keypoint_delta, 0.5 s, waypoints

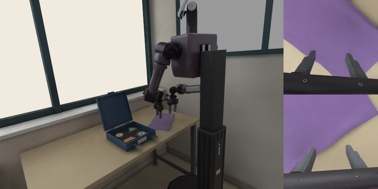R 261 533 1450, -8 100 -5, 76 9 64, 65. L 120 534 1363, -3 99 10, 26 10 -96, 65. Base. Camera 612, -2 23 97, 100 7 0

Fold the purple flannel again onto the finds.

R469493435555508479480494543 L454491592459494474557511481 B500500500
